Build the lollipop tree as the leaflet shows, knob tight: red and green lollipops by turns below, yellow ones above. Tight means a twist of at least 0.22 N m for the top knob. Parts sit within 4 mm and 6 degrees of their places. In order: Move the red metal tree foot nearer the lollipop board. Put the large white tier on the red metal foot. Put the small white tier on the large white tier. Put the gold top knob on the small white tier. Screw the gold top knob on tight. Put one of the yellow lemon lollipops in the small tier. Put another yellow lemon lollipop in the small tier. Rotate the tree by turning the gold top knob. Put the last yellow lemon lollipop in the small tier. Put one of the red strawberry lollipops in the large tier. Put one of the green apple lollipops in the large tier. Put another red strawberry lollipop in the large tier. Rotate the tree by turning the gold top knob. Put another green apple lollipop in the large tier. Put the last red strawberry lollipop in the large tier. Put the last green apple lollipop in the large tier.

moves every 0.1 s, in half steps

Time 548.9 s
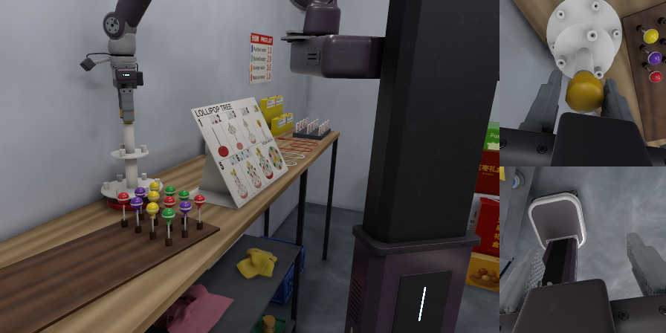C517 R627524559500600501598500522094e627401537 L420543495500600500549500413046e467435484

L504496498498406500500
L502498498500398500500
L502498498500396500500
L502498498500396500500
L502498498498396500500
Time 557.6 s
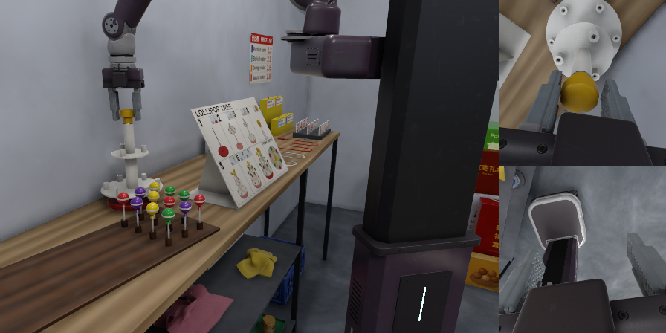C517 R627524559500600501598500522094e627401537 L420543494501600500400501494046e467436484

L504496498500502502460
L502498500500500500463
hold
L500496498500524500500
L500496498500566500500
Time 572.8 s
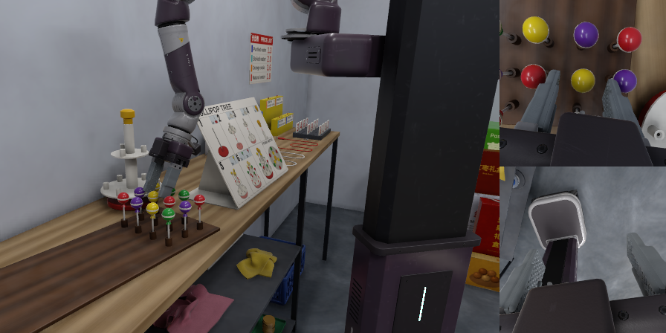C517 R627524559500600501598500522094e627401537 L446582454470588464423500564050e461462476

L496520490
L498510494
hold
hold
L502498500500500502460
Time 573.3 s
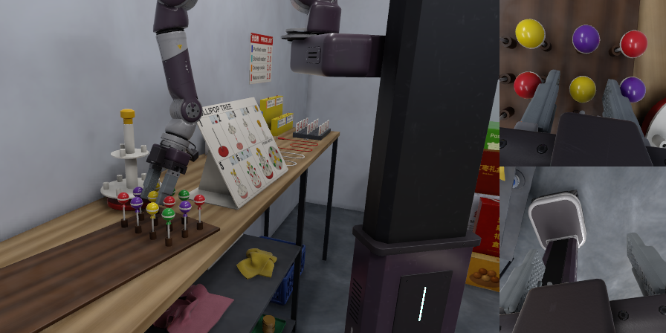C517 R627524559500600501598500522094e627401537 L445585453470588464424500564050e460465474

L502498500500500502460
L502498500500500500465
hold
L502494498
L502476498
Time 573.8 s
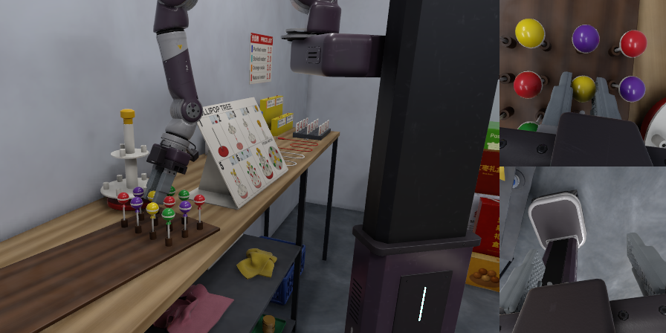C517 R627524559500600501598500522094e627401537 L445585453469588464423500564025e460465475

L502456500
L502440500
L502428500
L504416506498502500500
L508412520500504500500
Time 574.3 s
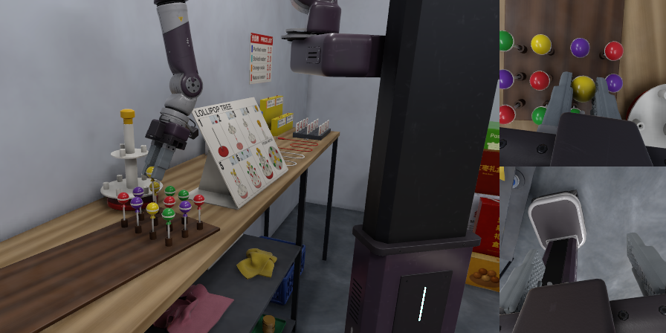C517 R627524559500600501598500522094e627401537 L445570454469588464424499565025e462447475

L513426546500508498500
L519444570500512498500
L515454586500514500500
L508458590500516500500
L494462590502516500500
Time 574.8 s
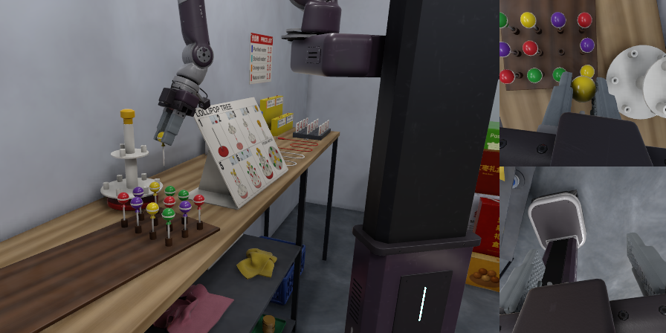C517 R627524559500600501598500522094e627401537 L448552473465588468432499573025e471432491

L481462588502516498500
L465460583502518498500
L453464577502518500500
L449474563502514500500
L449486547502510500500
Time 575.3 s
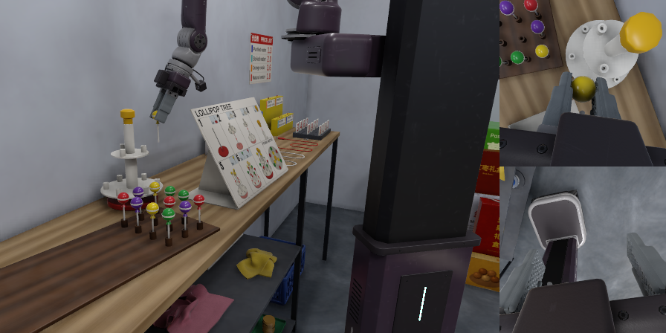C517 R627524559500600501598500522094e627401537 L438542495461589474444499583025e476424502

L454500523
L460510503
L476508496
hold
hold
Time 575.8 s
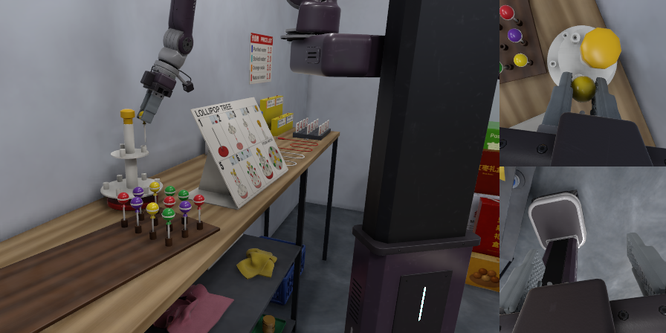C517 R627524559500600501598500522094e627401537 L429544498461589476446499584025e473427502

hold
hold
hold
L496500498
L492504496
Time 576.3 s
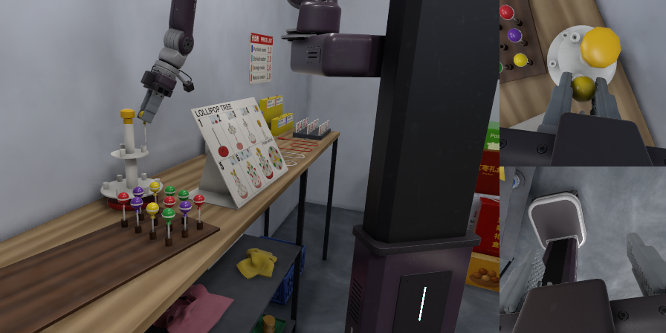C517 R627524559500600501598500522094e627401537 L429544498460589476446499584025e473427502

L494508496
L500510498
L502514498
L502518498
L502520498
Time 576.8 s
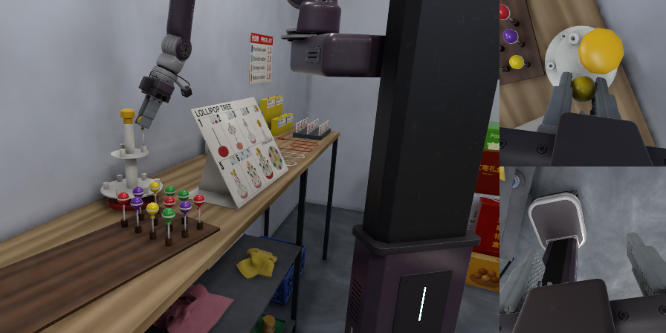C517 R627524559500600501598500522094e627401537 L428548498461589476446499584025e471431502

L502520498
hold
hold
L504500498502502500500
hold
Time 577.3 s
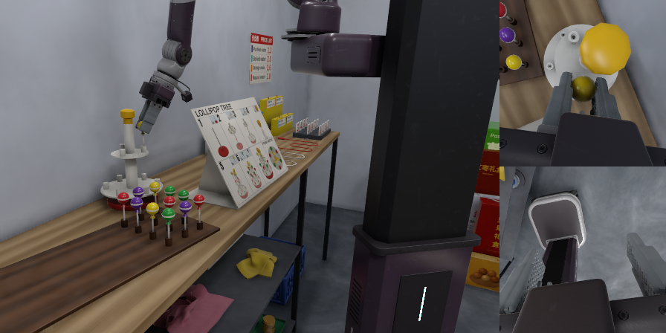C517 R627524559500600501598500522094e627401537 L428551498460588476446498584025e470434502

hold
L502500500500500498513
hold
hold
hold
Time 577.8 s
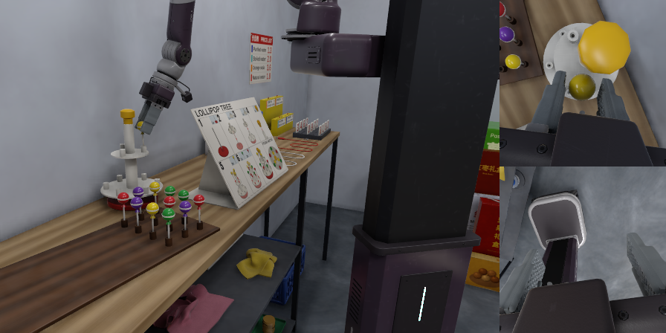C517 R627524559500600501598500522094e627401537 L428551498461589476446499584038e470434502

L504494498
L512476502
L518458506
L522458500500508502500
L524470488500520502500
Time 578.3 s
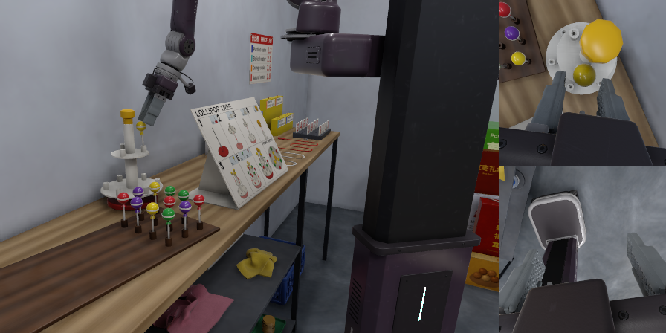C517 R627524559500600501598500522094e627401537 L431545499459589478449498586038e474427502

L520490476500528500500
L517506466500532500500
L517514462500534500500
L517514464500536500500
L519516468500536500500
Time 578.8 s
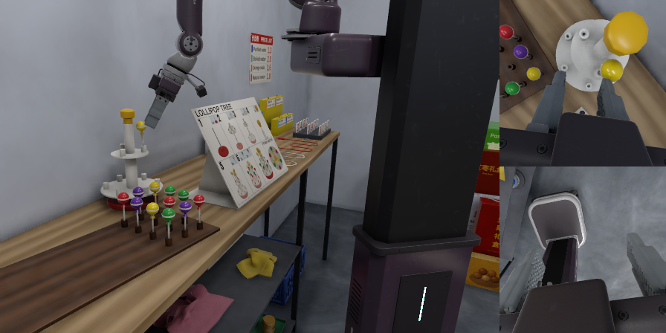C517 R627524559500600501598500522094e627401537 L436546491454588491477498597038e473426492

L519518468500536500500
L519520466500536500500
L519524466500536500500
L519528466500536500500
L519532466500536500500
